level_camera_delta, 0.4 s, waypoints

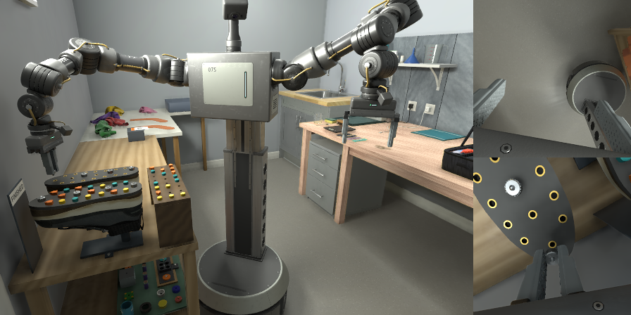R -598 345 851, 0 100 -1, 5 -1 -100, 15. L 373 242 792, 0 100 0, -95 0 33, 110. Base. Camera 569, 0 34 94, 100 1 0

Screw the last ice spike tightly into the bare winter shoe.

R501509499500506500485 L500500500 B500500500
